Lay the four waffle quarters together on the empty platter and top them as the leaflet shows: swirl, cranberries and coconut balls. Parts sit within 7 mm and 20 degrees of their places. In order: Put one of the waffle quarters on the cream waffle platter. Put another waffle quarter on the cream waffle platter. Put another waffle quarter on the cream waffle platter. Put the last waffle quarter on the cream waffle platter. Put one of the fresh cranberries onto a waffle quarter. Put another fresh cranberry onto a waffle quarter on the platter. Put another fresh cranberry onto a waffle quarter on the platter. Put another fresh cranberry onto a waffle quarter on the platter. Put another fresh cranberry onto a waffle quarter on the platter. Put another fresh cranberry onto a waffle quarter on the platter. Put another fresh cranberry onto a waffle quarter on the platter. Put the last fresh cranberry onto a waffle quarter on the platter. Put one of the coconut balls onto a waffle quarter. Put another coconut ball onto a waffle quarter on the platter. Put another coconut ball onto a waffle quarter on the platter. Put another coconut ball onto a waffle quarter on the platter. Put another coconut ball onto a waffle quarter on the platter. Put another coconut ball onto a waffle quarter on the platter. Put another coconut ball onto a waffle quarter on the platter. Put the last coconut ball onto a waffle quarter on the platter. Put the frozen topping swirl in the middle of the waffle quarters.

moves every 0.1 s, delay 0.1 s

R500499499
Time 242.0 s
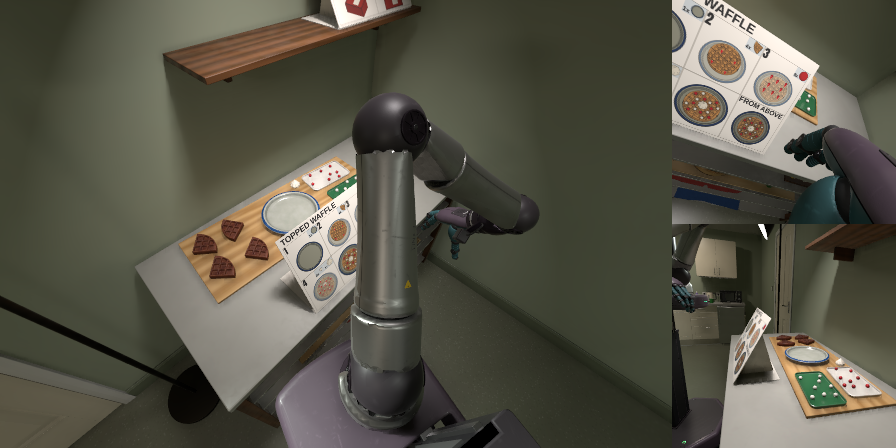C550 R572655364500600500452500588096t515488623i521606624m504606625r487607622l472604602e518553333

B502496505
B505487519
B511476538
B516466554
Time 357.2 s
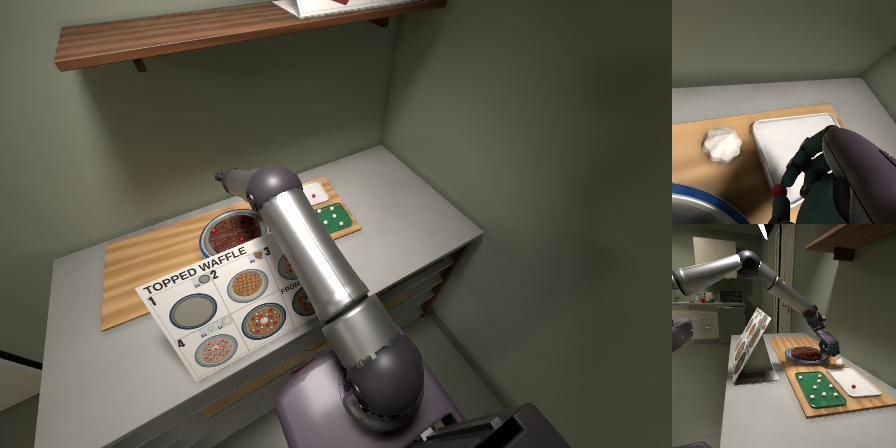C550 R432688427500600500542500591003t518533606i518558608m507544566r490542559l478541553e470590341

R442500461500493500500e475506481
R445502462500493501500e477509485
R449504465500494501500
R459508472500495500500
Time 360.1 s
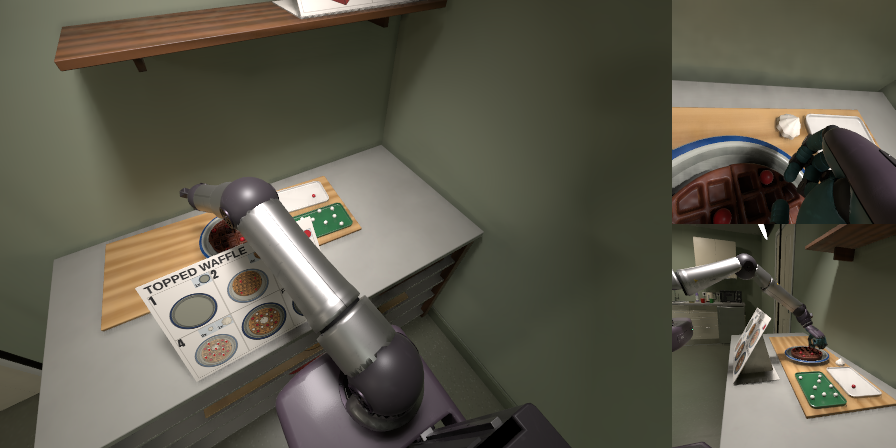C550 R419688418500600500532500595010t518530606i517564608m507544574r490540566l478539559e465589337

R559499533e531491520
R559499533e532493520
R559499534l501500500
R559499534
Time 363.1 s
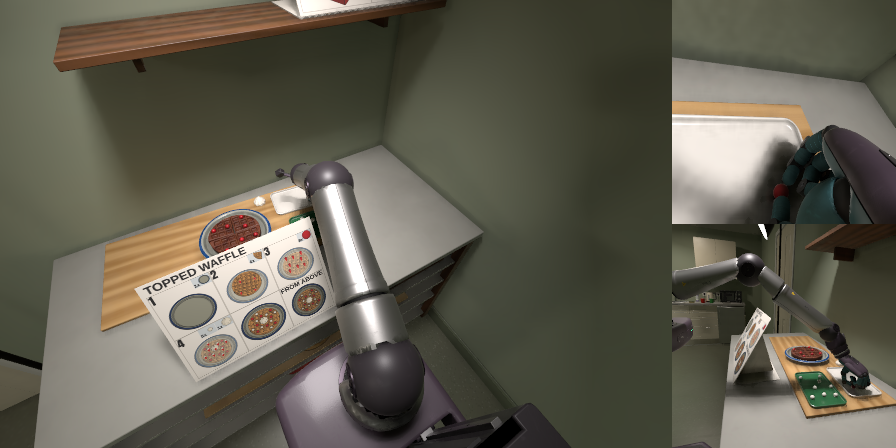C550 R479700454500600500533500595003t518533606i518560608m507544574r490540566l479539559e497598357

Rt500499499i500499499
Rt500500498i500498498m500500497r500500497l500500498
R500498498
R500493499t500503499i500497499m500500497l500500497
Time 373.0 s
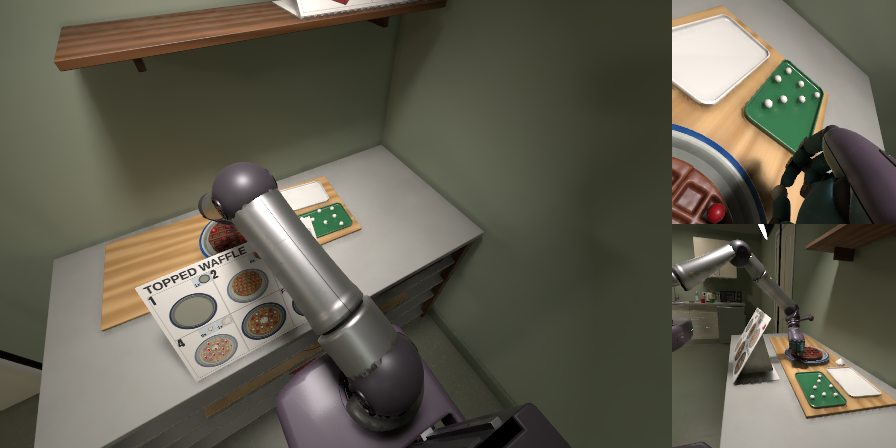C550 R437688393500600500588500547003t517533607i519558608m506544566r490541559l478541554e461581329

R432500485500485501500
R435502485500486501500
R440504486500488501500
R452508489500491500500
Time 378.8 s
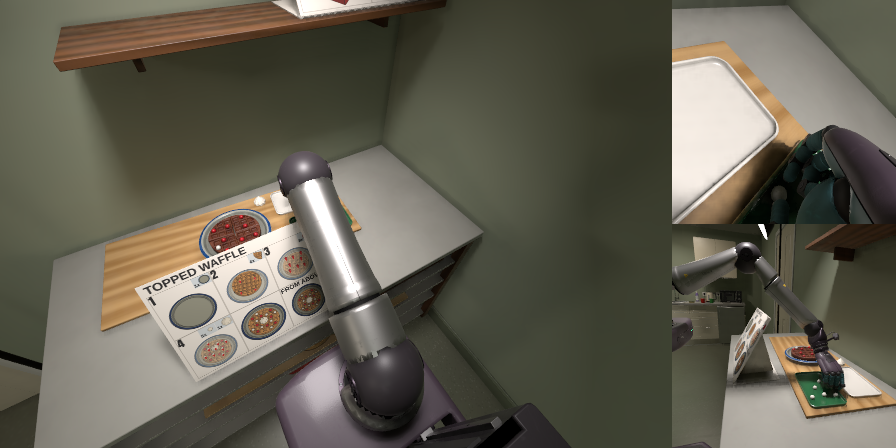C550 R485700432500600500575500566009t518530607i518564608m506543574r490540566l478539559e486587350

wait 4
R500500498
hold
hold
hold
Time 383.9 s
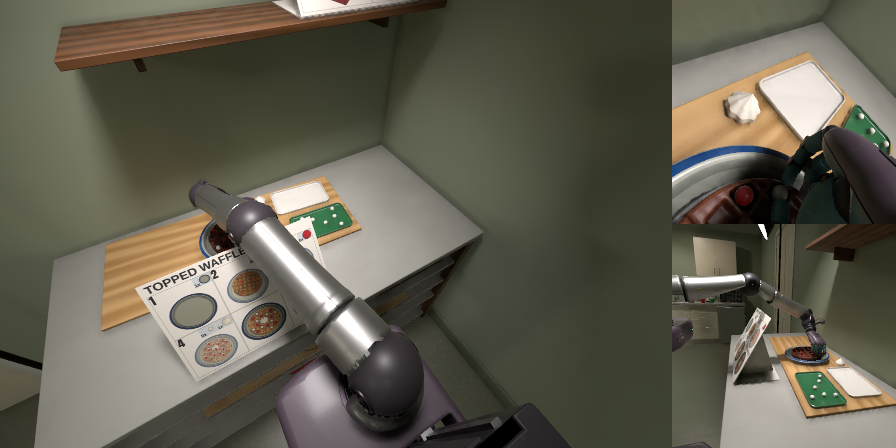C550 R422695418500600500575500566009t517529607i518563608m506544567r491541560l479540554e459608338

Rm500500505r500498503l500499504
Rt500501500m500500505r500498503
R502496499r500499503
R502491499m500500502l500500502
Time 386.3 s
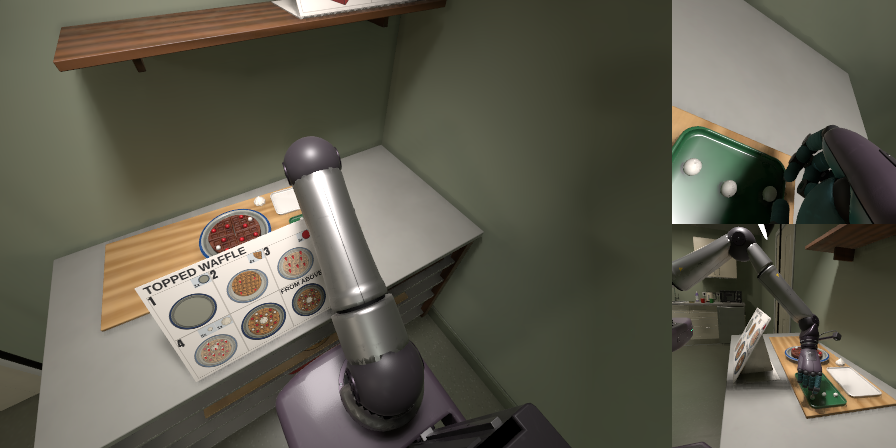C550 R506695416499600500598500519009t518530607i517565608m506543574r490540566l478539560e490579347

R503519499
hold
hold
hold
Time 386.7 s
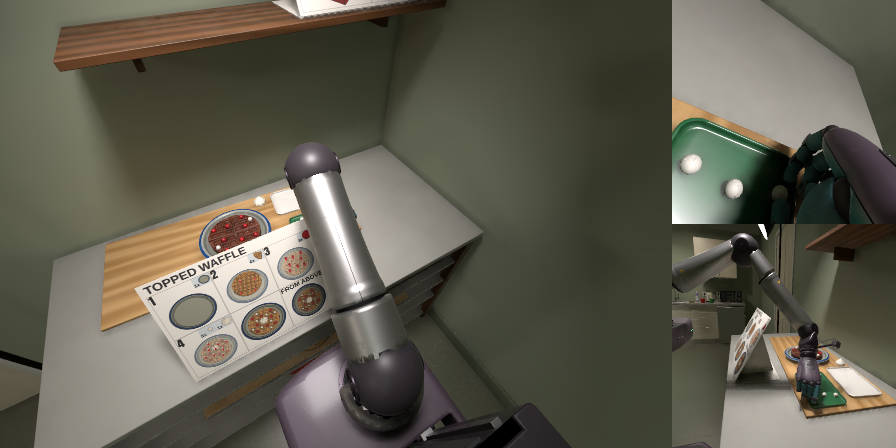C550 R506700416500600500598500519009t518530607i517565608m506543574r490540566l478539560e490582349

hold
hold
hold
R499500499
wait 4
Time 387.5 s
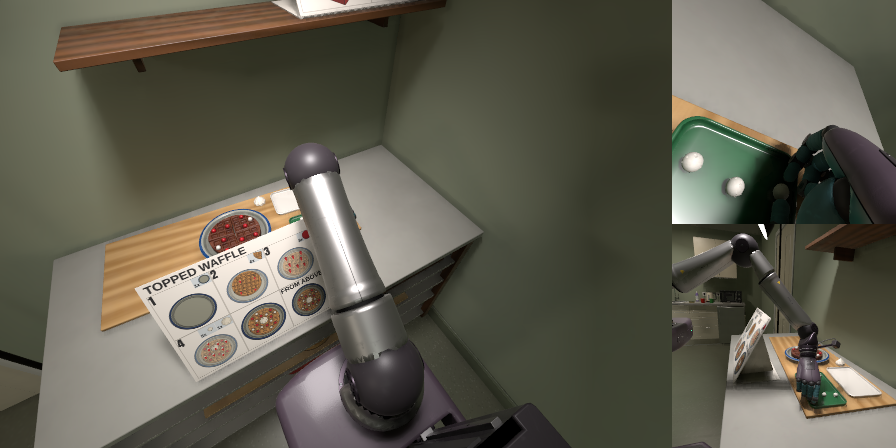C550 R506700416500600500598500519009t518530607i517565608m506543574r490540566l478539560e489582349

Rt500505500i501494500
hold
hold
Rt500499500i500497499
Rt500499499i500497498m500500499r500500499l501500499
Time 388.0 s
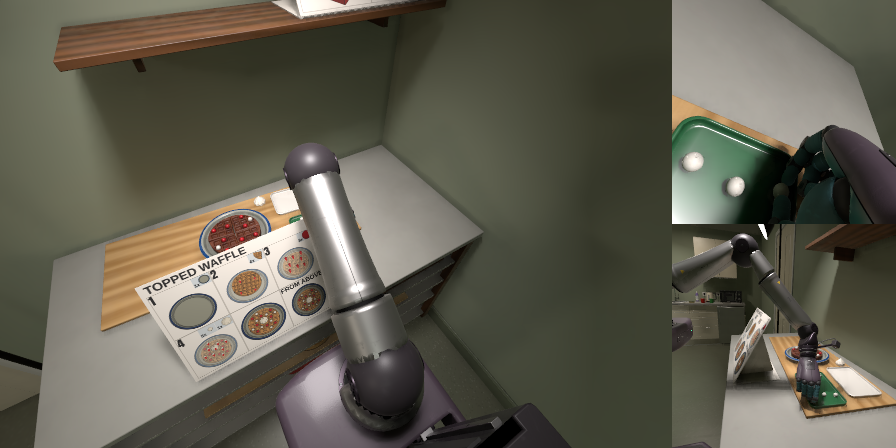C550 R506700416500600500598500519003t517534607i518560609m506543574r490540566l478539560e489582349

Rt500500498m500500497r500500497l501500497
R501497499t501503498i501496498
R501492499m500500497r500500497
R499484499i500497499m500500497r500500497l500500498
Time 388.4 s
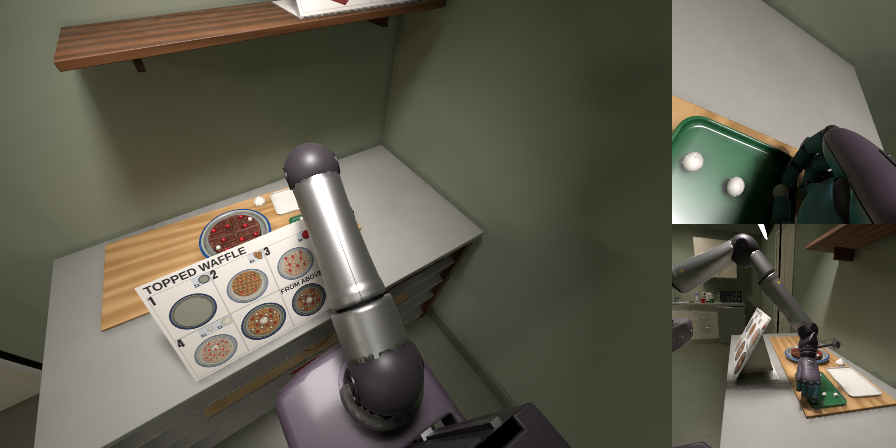C550 R506699415500600500598500519003t518533606i519558607m506543571r490540563l479539557e490582349

R496477498500499500500t500503499m500500497l500500498
R488473496500498500500m500500497r500501498l500500498
R480474493500496500500l500501498
R469479489500494500500e491485487
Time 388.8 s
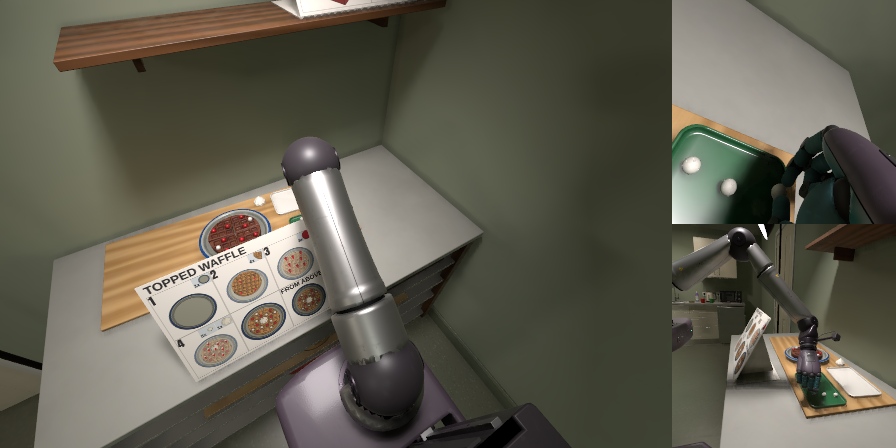C550 R503692415499600500598500521003t518533606i518558608m507543567r490540560l479540555e489576345

R459485486500492500500m500501499r500501499e487488486
R450491484500490500500
R444495482499488499500
R440498481500487499500
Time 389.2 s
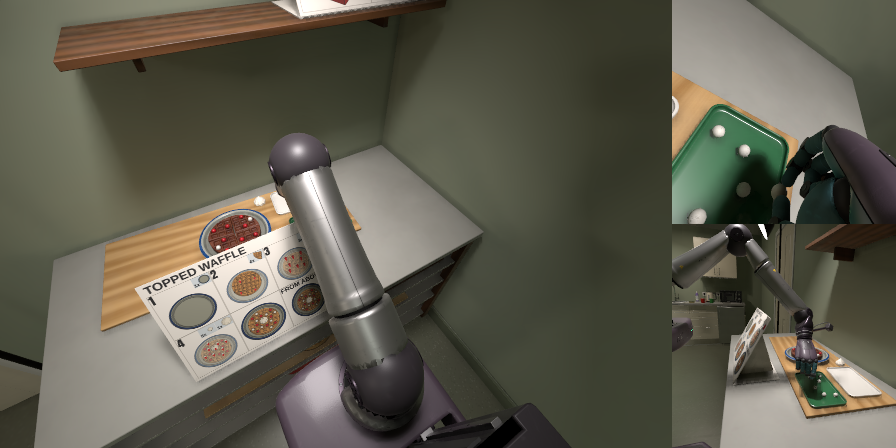C550 R488688410500600500595500531003t518533606i518558608m507544566r490541559l478540554e483573340

R438499480500487500500
R437499480500487501500e476502486
R437499479500488501500e478503487
R437499480500487500500e478505487
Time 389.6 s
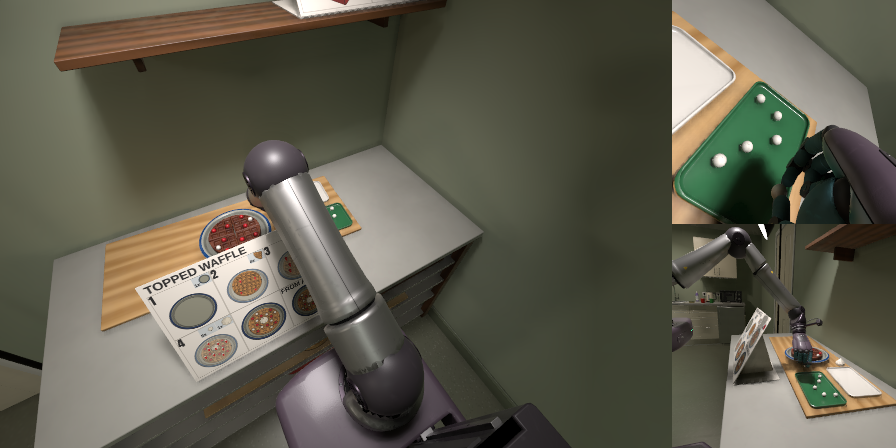C550 R467688404500600500589500545003t518533606i518558608m507544566r490541559l478540554e475573335

R438500480500487500500
R438500480500487500500
R439500480500487500500
R442502481500489501500
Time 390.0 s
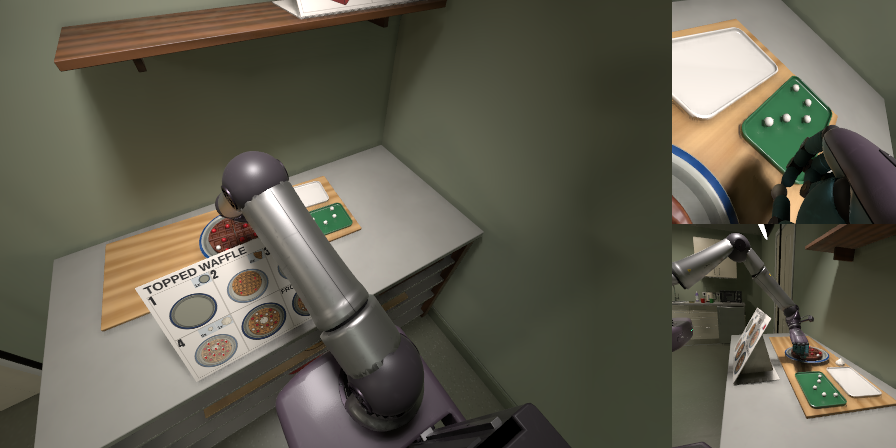C550 R446688398500600500582500558003t518533606i518558608m507544566r490541559l478540554e467575330

R447505482500490501500
R458509486500493501500
R470512490
R482514494500498500500e491517502
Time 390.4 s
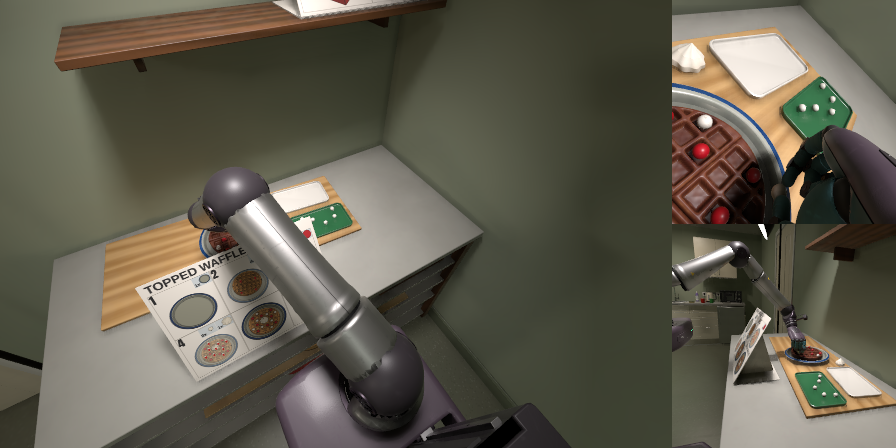C550 R430690393500600500576500565003t518533606i518558608m507544566r490541559l478540554e461580327

R491514497
R498512498
hold
hold
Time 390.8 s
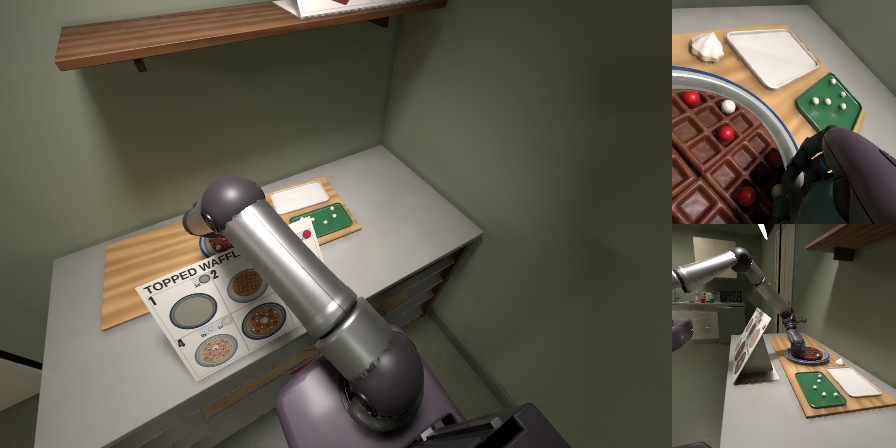C550 R428695392500600500576500566003t518533606i518558608m507544566r490541559l478540554e459584328

hold
R501499500
hold
Ri501498499
Rt500501500i500499500
Rt500499500i500501500
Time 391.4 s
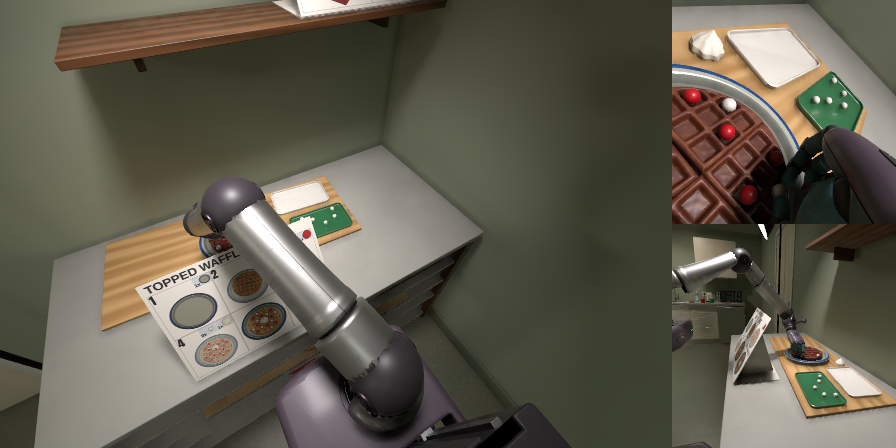C550 R428695392500600500576500566003t518533606i519558608m507544566r490541559l478540554e459584328

Rt500496501i499503500
Rt500495500i499505500
Rt500497500m500499503r500500502l500500502
Ri500503500m500499505r500498503l501498503
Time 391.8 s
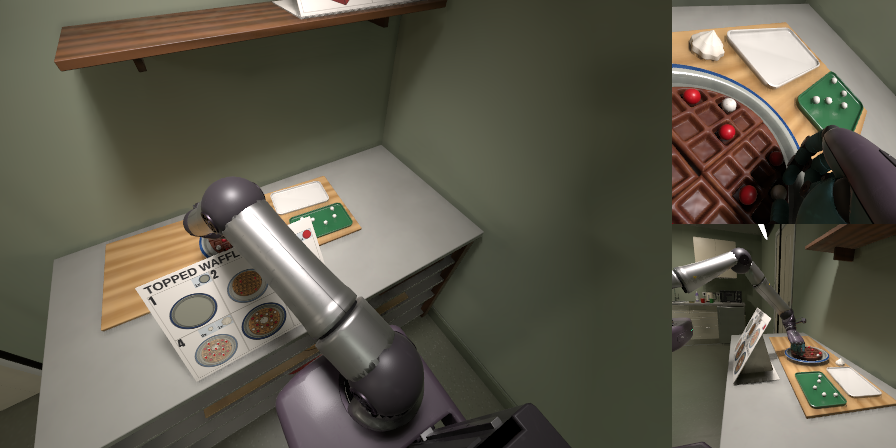C550 R428695392500600500576500566009t518529607i518563608m507544567r490541560l478540554e459584328

Rt500501500m500500506r500498503
R501498500m500500505r500499503l501499503
R501494500l500500502
R503488500r500500502
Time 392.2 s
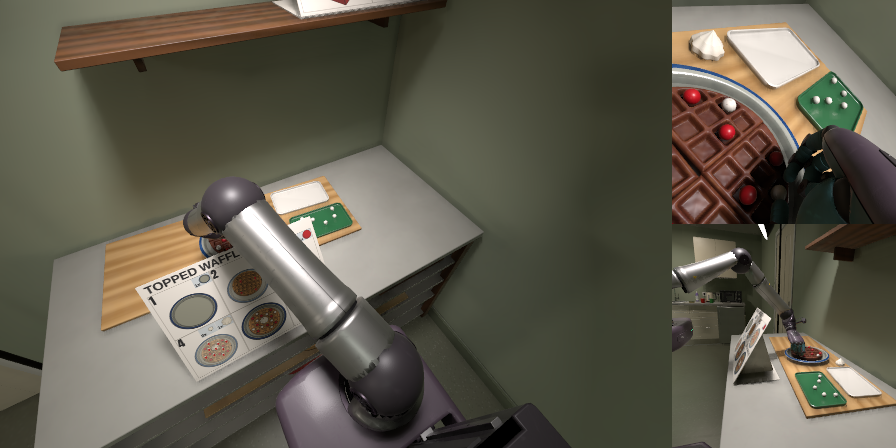C550 R428694392500600500576500566009t518530607i518564608m507543573r490540564l479539558e459584328

R510483503r500500502l500500501
R520482507500501500500l500500501
R536484513500503500500r500501501
R550489519500505500500
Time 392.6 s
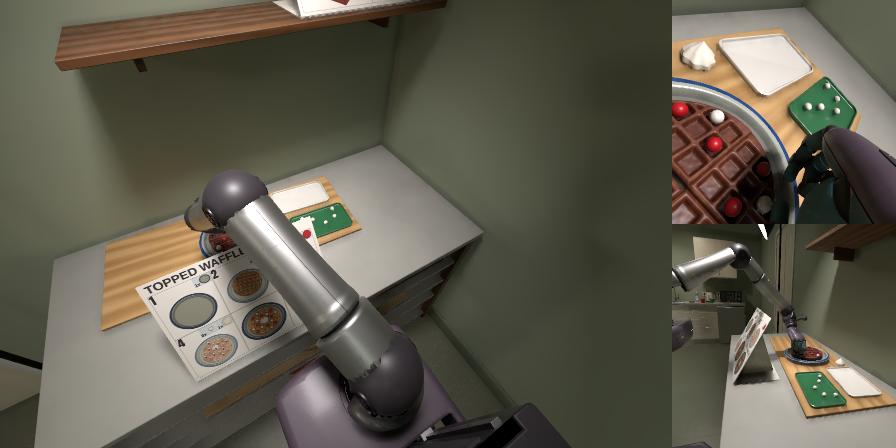C550 R433689394500600500576500565009t518530607i518564608m507543574r490540566l479539559e462579328

R560493523500507500500
R564497525500508500500e526489516
R565499525500508500500e527491517
R566499525500508500500e528494518
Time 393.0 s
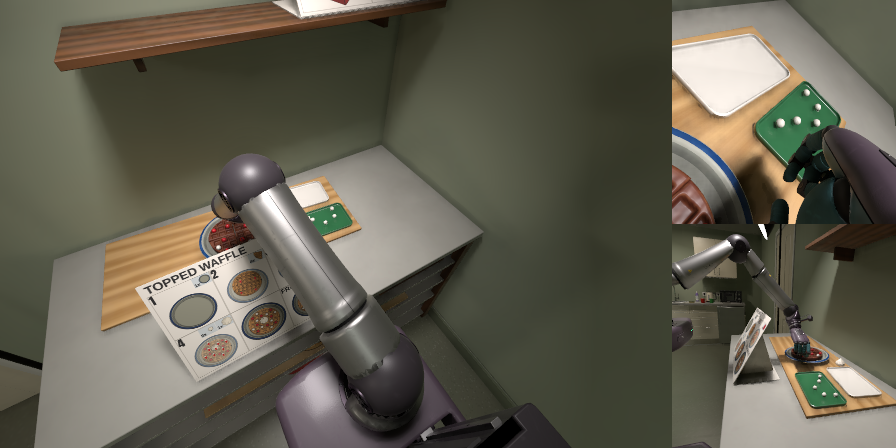C550 R452688402500600500581500558009t518530607i518564608m507543574r490540566l479539559e471574333

R566499525500508500500
R566499525500508500500
R564501525500508500500
R561504523500507500500
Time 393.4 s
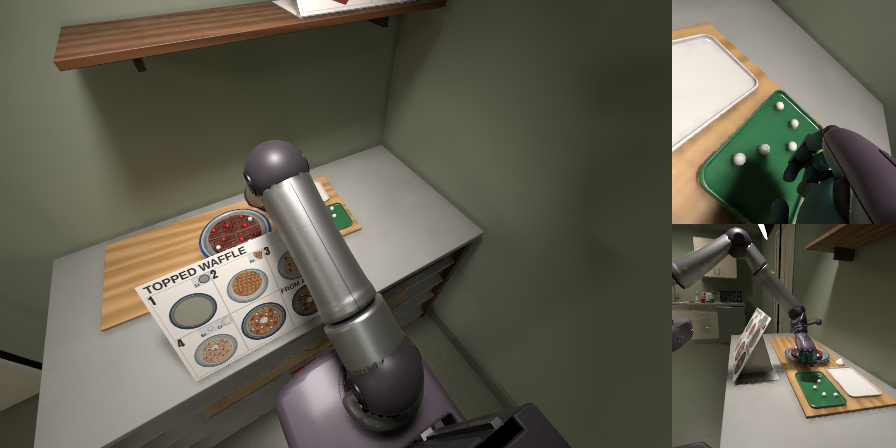C550 R474688410500600500586500551009t518530607i518564608m507543574r490540566l479539559e479573338

R553509520500506500500
R543514516500505500500e516511517
R531520511501504500500e510515516
R520523507
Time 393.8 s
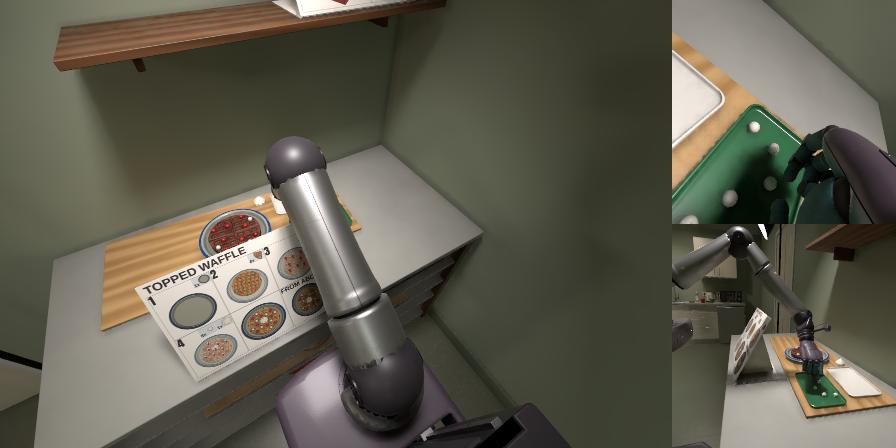C550 R489692416500600500589500545009t518530607i518564608m507543574r490540566l479539559e485576343

R510524503
R504521501
R502514499
R501507499500500500500
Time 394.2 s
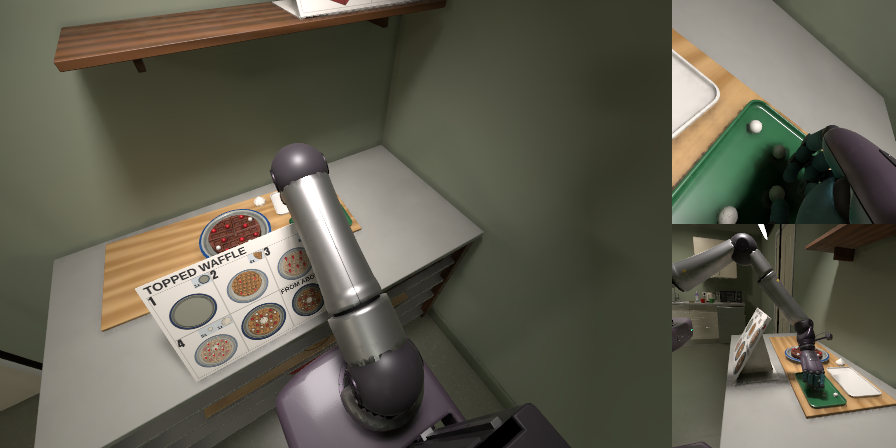C550 R492699417500600500590500544009t518530607i518564608m507543574r490540566l479539559e484581346

hold
hold
hold
Rt499505500i500495500
hold
